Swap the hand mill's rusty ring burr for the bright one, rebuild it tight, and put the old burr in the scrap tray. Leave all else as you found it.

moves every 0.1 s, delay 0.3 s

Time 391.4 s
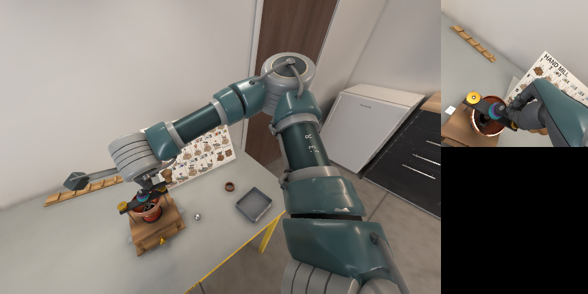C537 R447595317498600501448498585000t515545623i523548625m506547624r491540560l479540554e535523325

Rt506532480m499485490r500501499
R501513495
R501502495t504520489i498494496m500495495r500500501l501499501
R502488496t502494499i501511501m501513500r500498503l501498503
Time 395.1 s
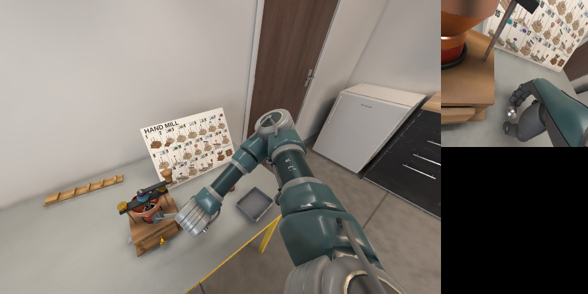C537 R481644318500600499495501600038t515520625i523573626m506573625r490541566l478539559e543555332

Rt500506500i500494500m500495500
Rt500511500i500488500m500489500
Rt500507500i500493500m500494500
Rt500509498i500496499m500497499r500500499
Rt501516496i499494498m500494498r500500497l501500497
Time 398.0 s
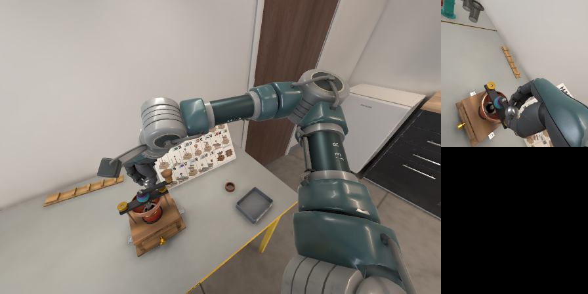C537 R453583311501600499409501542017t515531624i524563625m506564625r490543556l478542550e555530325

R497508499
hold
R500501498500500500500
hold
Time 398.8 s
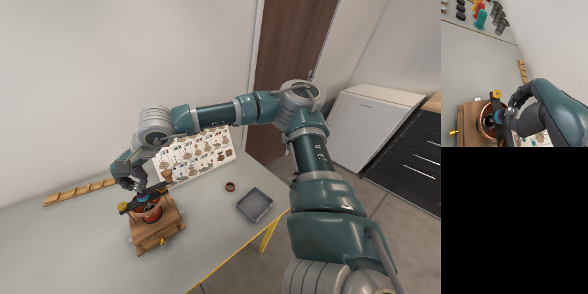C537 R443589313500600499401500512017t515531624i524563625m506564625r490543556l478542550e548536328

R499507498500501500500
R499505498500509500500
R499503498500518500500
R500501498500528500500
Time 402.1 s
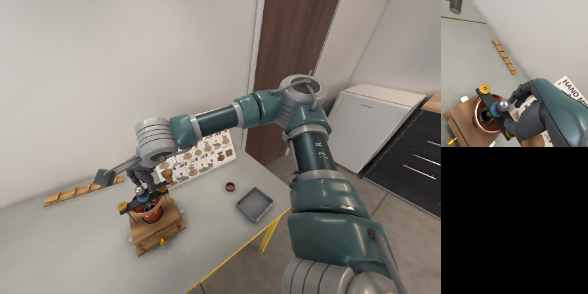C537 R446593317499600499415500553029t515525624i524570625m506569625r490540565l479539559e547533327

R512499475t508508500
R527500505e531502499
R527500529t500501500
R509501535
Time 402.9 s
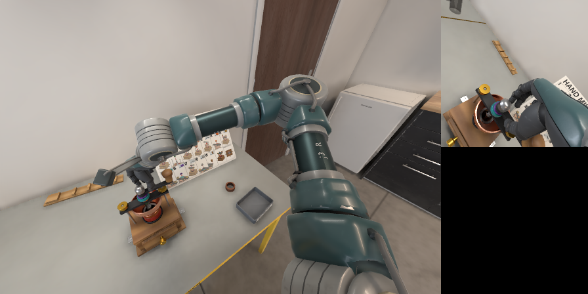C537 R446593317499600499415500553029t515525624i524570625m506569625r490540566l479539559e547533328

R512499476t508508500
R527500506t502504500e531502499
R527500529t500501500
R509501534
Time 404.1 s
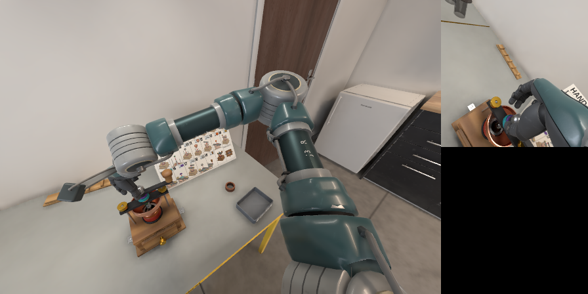C537 R439593309500600499415500553032t513522625i524568625m506568625r490540566l479539559e536531328

R488501521m499495498
R473500492
R472499469m500500499
R492499464t501501500m500501501e482490497
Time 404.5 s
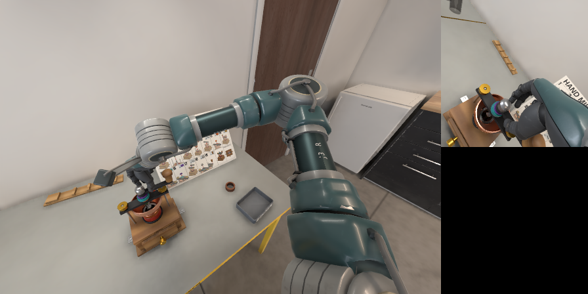C537 R446593317499600499415500553029t516525624i524570625m506569626r490540566l479539559e547533328

R512499476t507508499
R527500505
R527500529t500501500
R509501534
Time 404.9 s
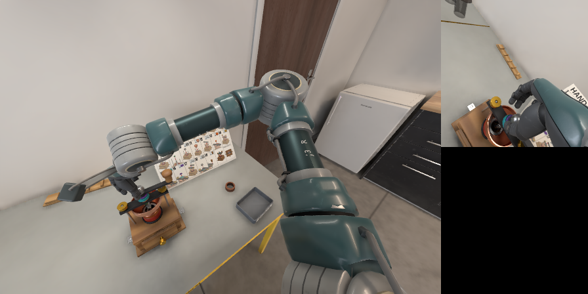C537 R440593308500600500415500553030t514523625i524568625m506569625r490540566l479539559e537530328

R488501522m500495498
R473500492m500499499
R472499468
R492499463e483490498
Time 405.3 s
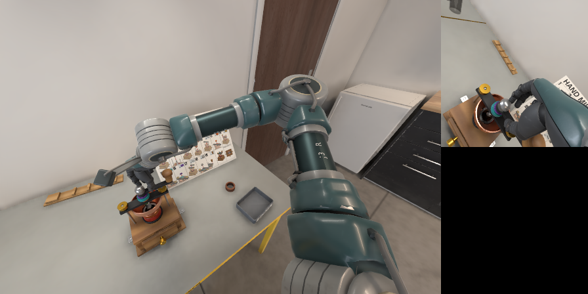C537 R446593317499600499415500553029t515525624i524570625m506570626r490540566l479539559e547533327

R512498476t509507499
R527500506t503503499
R527500529t501500500
R509501534
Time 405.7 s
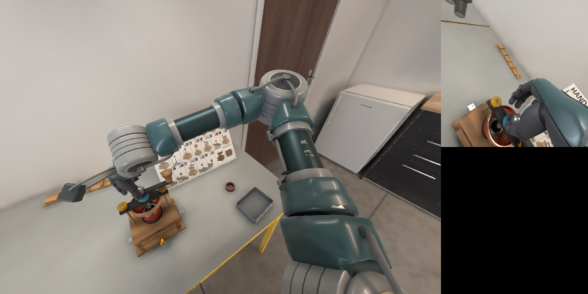C537 R440593308500600500415500553030t514524625i524568625m506569625r490540566l479539559e537531328

R488501521m500495499
R472500492t499500500m500499500
R472500469e465490499
R492499464
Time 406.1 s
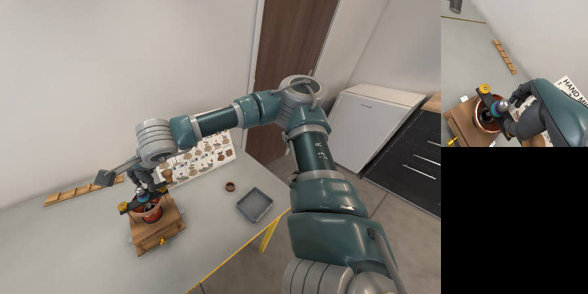C537 R446593317499600499415500553030t516524624i524570625m506569625r490540566l479539559e547533328

R512499476t508508500
R527499505t503504500
R527500529t501501500
R509501534
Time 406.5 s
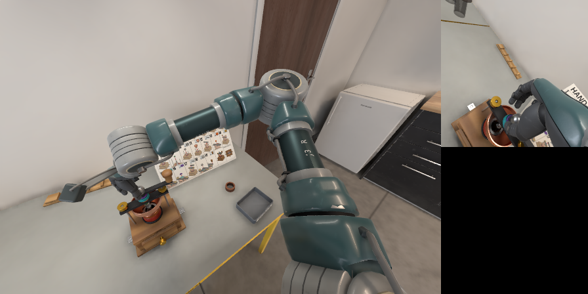C537 R439593309500600499415500553032t513522624i524568625m506569625r490540566l479539559e536530328

R488501521m500495499
R473500492m500499500
R472499469e464489498
R492499464t501501500
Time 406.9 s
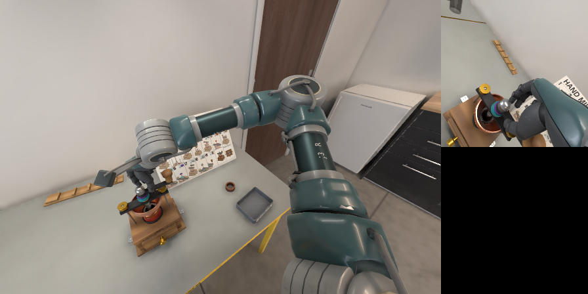C537 R446593317499600499415500553029t516525624i524569625m506569625r490540566l479539559e547533328

R510499473t507508500
R516500487
Rt500501500
hold
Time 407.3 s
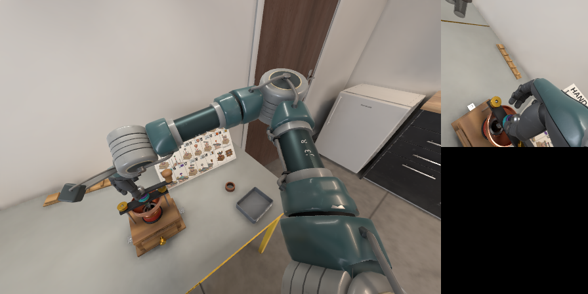C537 R439593309500600499415500553032t514522625i524568625m506569625r490540566l479539559e536530327

hold
R512500517m500498499
R520500534m500498499
R509500537m499495499
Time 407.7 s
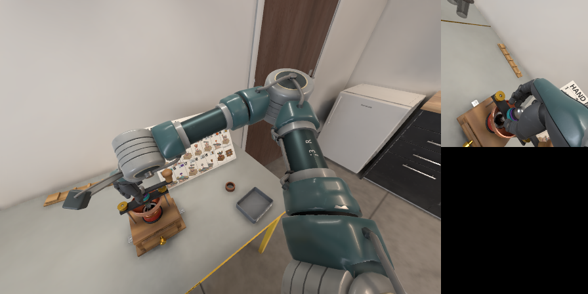C537 R443593306500600499415500553029t515525625i524568625m507571626r490540566l479539559e539530327

R489501521m499495499
R473500492m500499500e471494501
R472500468m500501500e463489498
R492499464
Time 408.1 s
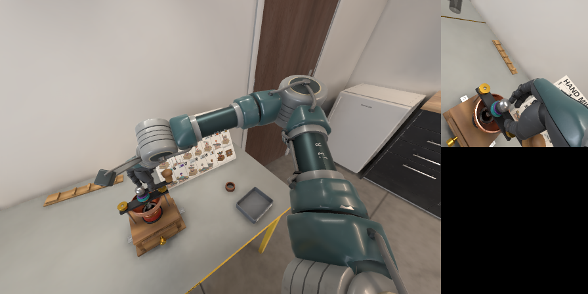C537 R446593318500600499415500553029t515525625i524569625m506568625r490540566l479539559e547533328

R512498475t509508499
R527499506
R527500529t501501500
R509501534
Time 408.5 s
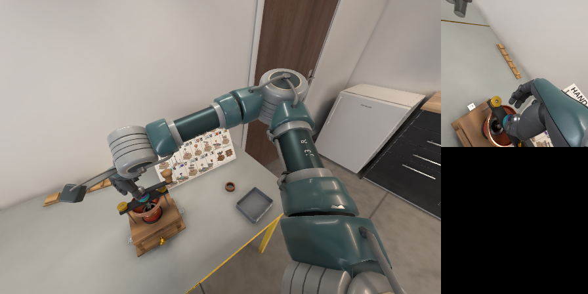C537 R440593308500600500415500553030t514523625i524568625m506569625r490540566l479539559e537530328

R489501521m499495499
R473500492m500499500e470495501
R472500469e463489498
R492499464t501500500
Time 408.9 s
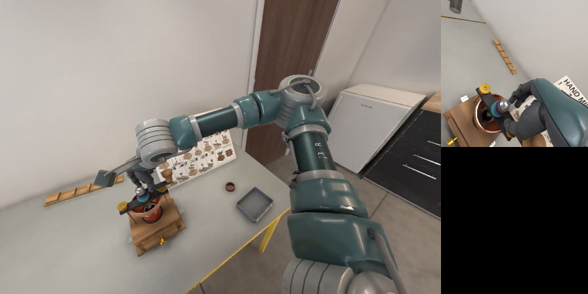C537 R446593317499600499415500553029t516525624i524569625m506569625r490540566l479539559e547533328

R512499476t508508499
R527500506t502503499
R527500529t500501500
R509501534
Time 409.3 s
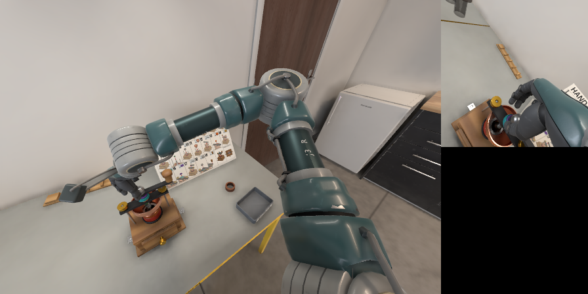C537 R440593308500600500415500553030t514523625i524568625m506569625r490540566l479539559e537530328

R489501522m499495499
R473500492m500499500
R472500468e464489499
R492499464
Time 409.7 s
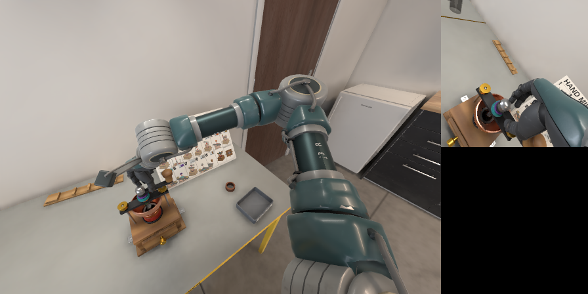C537 R446594317499600499415500553029t515525624i524569625m506569625r490540566l479539559e547533328

R512499473t515504501
R526499504t506504500
R526500529t501501500
R509501536
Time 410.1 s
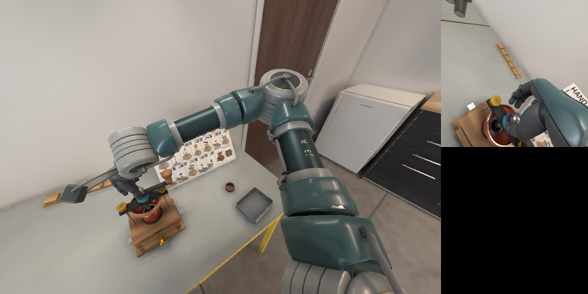C537 R440594308500600499415500553030t513523625i524568625m506569625r490540566l479539559e537530327

R489502523m499494499
R473500492t499500500m500499500
R472499470e465489498
R492499475
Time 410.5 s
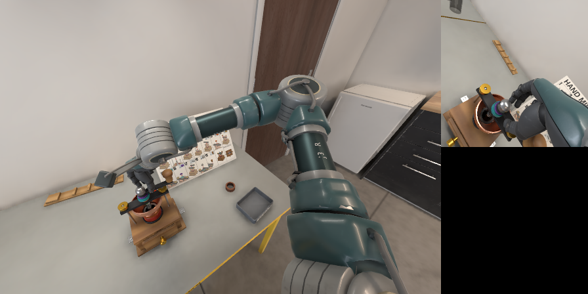C537 R446594317499600499415500553029t516525625i524569625m507569626r490540566l479539559e547533328

R510498490t514505500
R515499504t507506499
Rt501502500
Rt499500500
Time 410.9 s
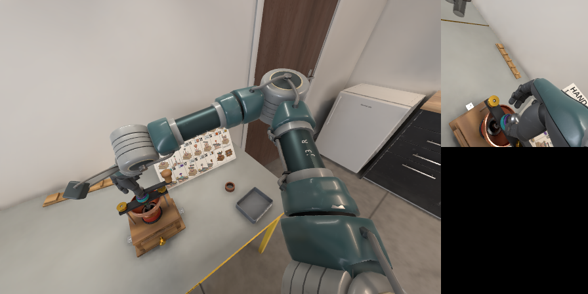C537 R440593311500600500415500553031t513522625i524568625m507569626r490540566l479539559e537530328

R499500498
hold
Rt500504500i500496500m500494499
Rt500509500
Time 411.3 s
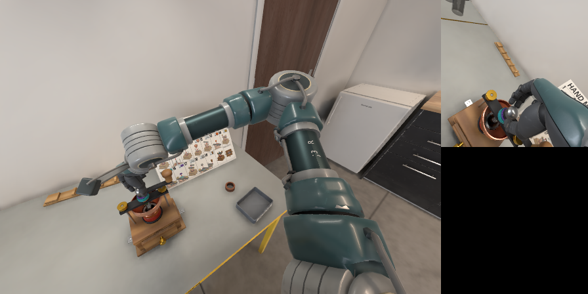C537 R443594312500600499415500553028t515525624i524568625m507569626r490540566l479539559e541531328

Rt500504500i500496500m500494500
Rt500499500i500496500m499500500
Ri500496500m500501500
Rt500501500i500498500m500498499
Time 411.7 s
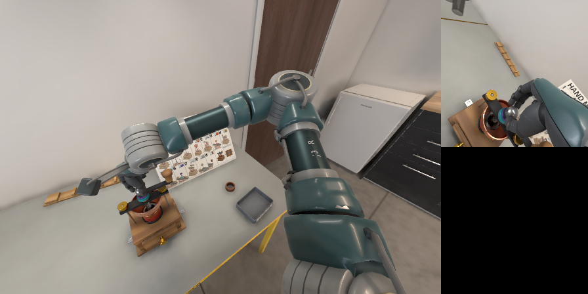C537 R443594312500600499415500553021t515529625i524565625m507565625r490540566l479539559e542531328

Rt502521494i498491497m500488496r500500498l500500499
Rt504535486i497485494m499482492r500500497l500500497
R500500499500505500500t503530487m499484493
R500500499500514500500t503534484i498484493m499482491r500500497l501500497
R500500500500526500500t503538481i497481492m499479490r500500497
R500500500500537500500t503541478i497479491m498476488l501501498
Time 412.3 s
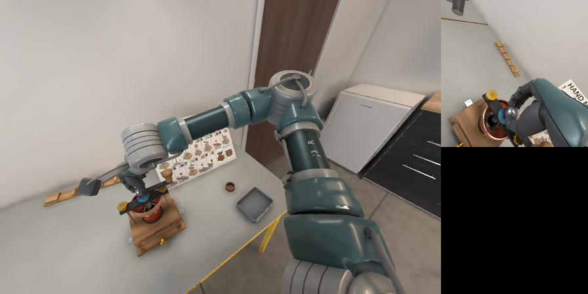C537 R443594312500600499415500553017t516530624i523562625m507564625r490540564l479539558e542531328

R500499500500545499500t505545472i496478489m497473485r500500497l500501498e458483491
R500500500500548499500t508549467i496477488m495471483l500500498
R500500500500549499500t510546471i494483492m494472484r500501497l500500498
R501499502500549500500t512540477i495499500m496474487l500501498
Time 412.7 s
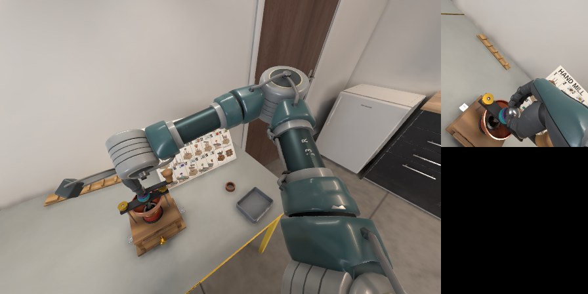C537 R443594312499600499431500572015t516532623i523560624m508564625r490540561l479539555e534528327

R503499503500539499500t514536481i499507504m496474488r500501498
R505500502500521499500t515533483i502514506m498475488l500501499
R506500502500508499500t515530486i502514507m498475489r499501499l500501499
Rt514526489i502516507m494476489r499501499
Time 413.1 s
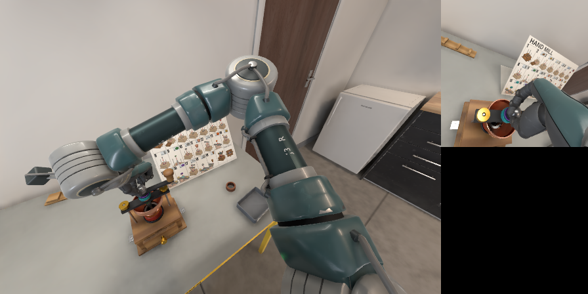C537 R442594313499600499497501600005t507535622i521543617m507568626r490541558l479540552e517524323

Rt501522490i500499500m497475490
Rt496513494m498479491r500501499
Rt494499501i499492497m499490496r500500501l500499501
Rt492481507i499503500m500506500r500499506l500499503
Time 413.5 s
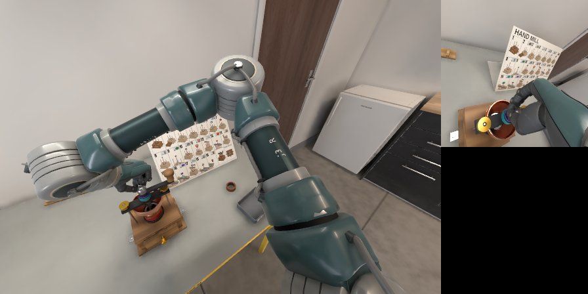C537 R442593313499600500515500599000t523549618i523555623m507565626r490542557l478541551e513523321

Rt491467509i500510500m501516502l501497506
Rt491462510i500510500m501517502r500499508l501498507
Rt489455510m500511501r500499505
Rt488450509m500503500
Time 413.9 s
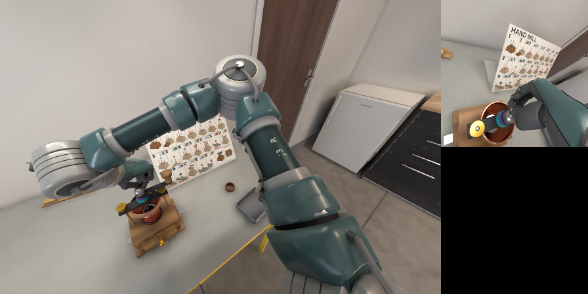C537 R443593313499600500516500599000t524556615i524563625m506557623r490542558l478541552e512523320

Rt487444508
Rt486442507
hold
R500504485498495499500t486445505
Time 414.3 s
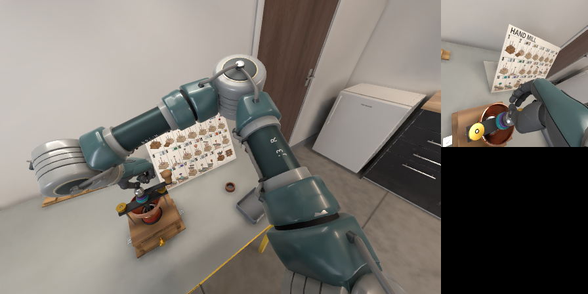C538 R443593314499600501517500599006t522551615i524572625m506573625r490540566l479539559e512523319

R500504484498481499500t486445505
R501505484499466498500t485444505e525503509
R504506486499458498500t482448503e534506511
R502501499500458500500t499504500e541508512
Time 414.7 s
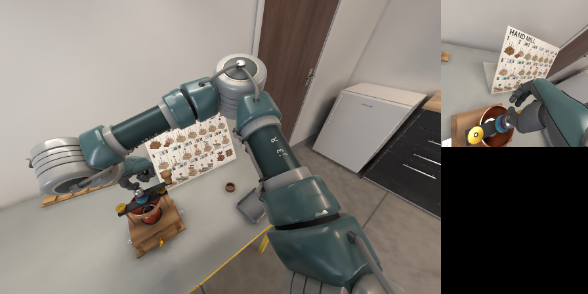C538 R443592314499600501517499599011t521546616i524573625m507572625r490540566l479539559e513523319

R500501503500458500500t507524502
R499501501500458500500t508526502
R500500498500458500500
R501499498500461501500
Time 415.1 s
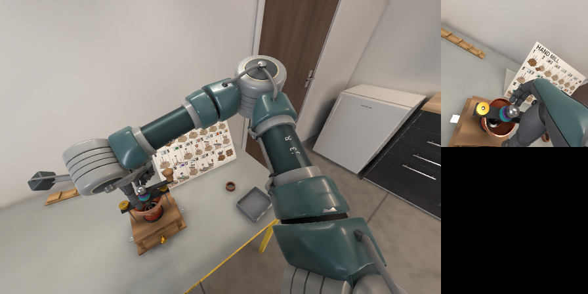C537 R443593313500600499467501594063t507495623i524573625m507572625r490540566l479539559e524524325

R500499498500474501500t501503500
hold
R499499498t500501500
hold
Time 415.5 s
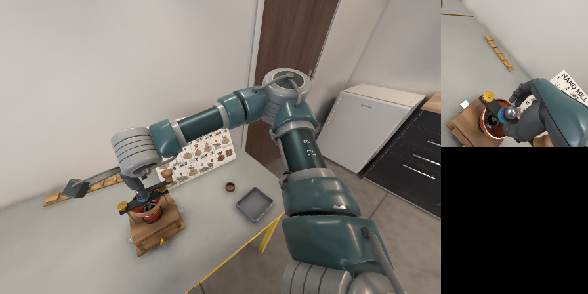C537 R443594312500600499421501561037t515520625i524573625m507572625r490540566l479539559e540531328

R500499499
hold
Rt500503500i500498500m500498500
Rt500509500i500492500m500492500
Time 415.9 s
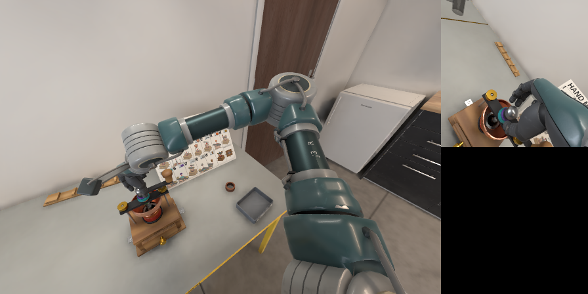C537 R443594312500600499415500553036t515521625i524573625m507572625r490540566l479539559e542532328

Rt500512500i500489500m500489500
Rt500508500m500492500
Rt501512496i499495498m499496498r500500499
Rt503529487i498489495m499488493r500500497l500501498
Rt506544475i497481491m499479488l501500497
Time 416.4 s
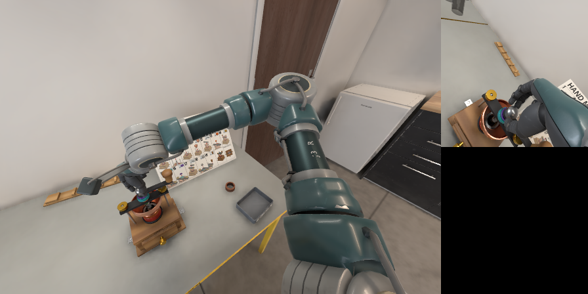C537 R443594312500600499415500553022t515529625i524566625m507566625r490540566l479539559e542532328

Rt505537481i498484494m499482491r500500497l501501497
Rt504535483i497485495m498482492r500500497l501501498
R499499499501506500500t505539479i497484494m497480491l500500498
R499499500500514500500t506542475i496481492m500478489r500500497l500500498e491492498
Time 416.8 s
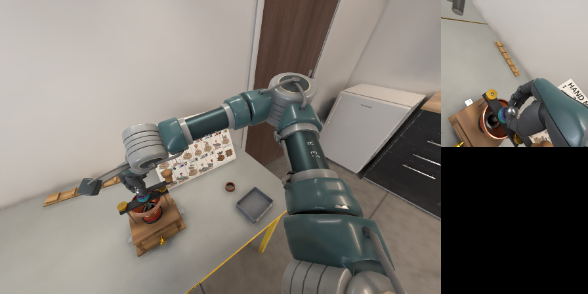C537 R443594312500600499415501553016t515532624i524562624m506565624r490540564l479539558e542532328

R499499500500524500500l500500498
R498499499500531500500r500501497l500501498
R499499500501535500500m493477488l500501498
R500499501500534500500t513543475i497483493m493476488r500501498l500501498
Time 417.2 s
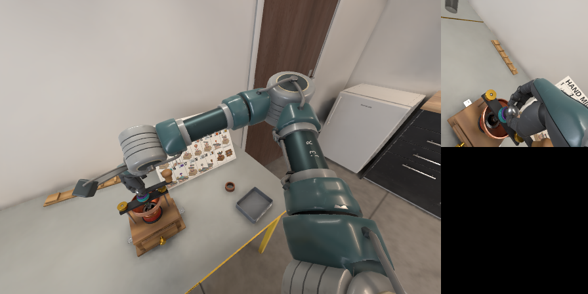C537 R443594312500600499420500560015t515533623i524562624m506564624r490540561l479540555e540531328

R501499502500523500500
R503499502500511499500t520542475i498487494m495474486r500501499l500501499
hold
R502498502t522541476m501476488r500501499
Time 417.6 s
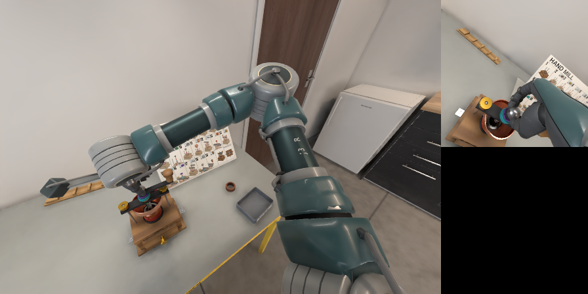C537 R443594312499600499452500588013t504534622i523558623m510566625r490541558l478541552e529527326

hold
Rt512523491i498493497m502488495
Rt499500500i500499500m501500500r500500501
R502497502t499499500i500501500m501501500
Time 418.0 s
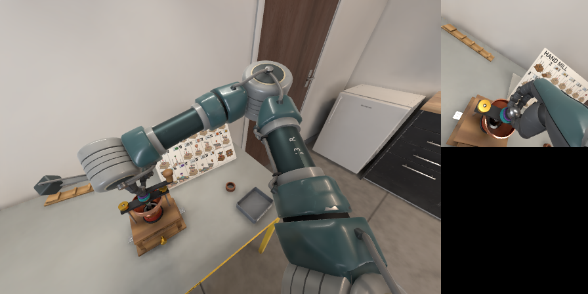C537 R443594312499600499459501591011t505535622i524558623m502565624r490542556l478542551e527526326

Rt500499500i499502500m500502500
Rt501499499i499502500m500502500
Rt501499499i499501499m499503500
Rt505489500i500509500m501509500r500498503l501498502
Rt509481502i500518501m502514501r500497504l501498503
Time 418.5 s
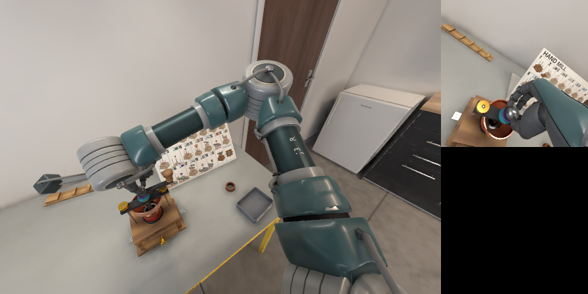C537 R443594312500600499460501592016t503532622i525560624m502566624r490542557l478542551e527526326

Rt508481502i499523501m503518501r500499506l500498506
Rt505488502i499513501m503511501
Rt503495501m502504500r500501503l500499503
Rm501498499r500500502l501500502
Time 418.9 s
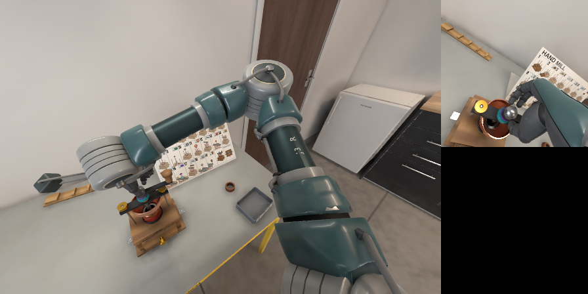C537 R443594313500600499461501592036t509522623i525571624m503575625r490540560l479540553e526526325

Ri500499500m500497500r500500502
Rm500498500l500500502
hold
Rl500500501
R501491499
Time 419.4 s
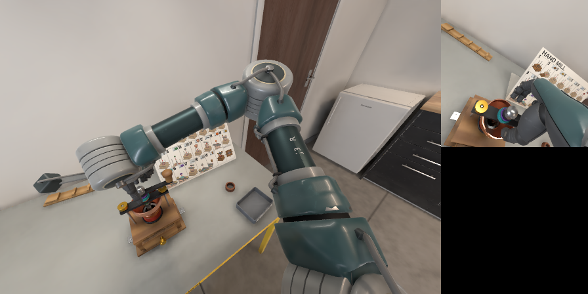C537 R443594313500600499461501592059t515510625i524584625m506584625r490540565l479539558e526526325

R503478501e509488495
R511465506501502500500
R523460512500504500500
R535465518500505500500
R542476523500505500500
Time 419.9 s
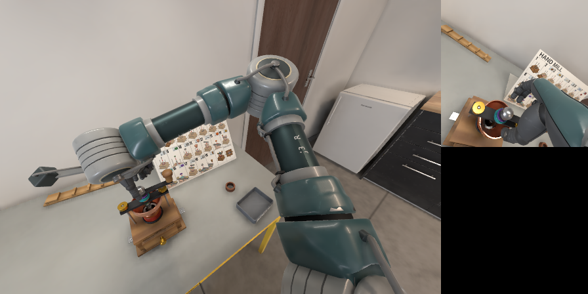C537 R444588313500600499461501592059t515510625i524583625m506583625r490540566l479539560e528524324

R543495524500506500500
R541517523500506500500
R538534521500506499500e537523502
R536540520500505499500
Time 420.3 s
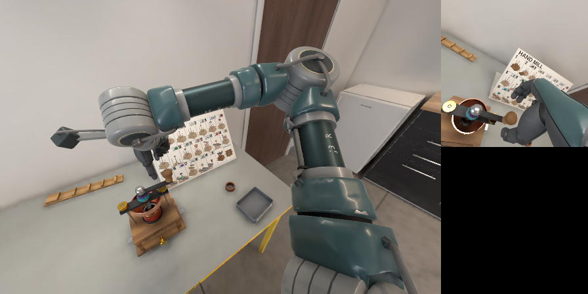C537 R456576320500600499466501594059t515510625i524583625m506583625r490540566l479539560e544520323

R536541519501505499500
R536541519501505500500
R536541519500505500500
R536541520500505500500
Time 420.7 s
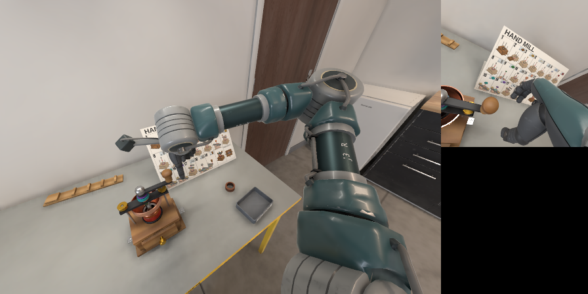C537 R474589331500600499475501597059t515510625i524583625m506583625r490540566l479539560e560529323

R536541520500505500500
R536540519501505500500
R536540519501506499500e529521486
R535540519500505499500
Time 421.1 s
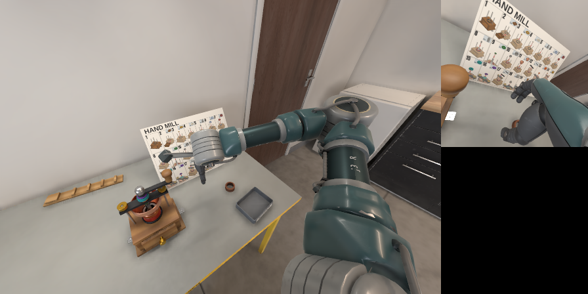C537 R487604338500600499481501598059t515510625i524583625m506583625r490540566l479539560e574542321

R534539519500505500500
R533538519501505500500
R529532515501504500500
R521523511500503500500
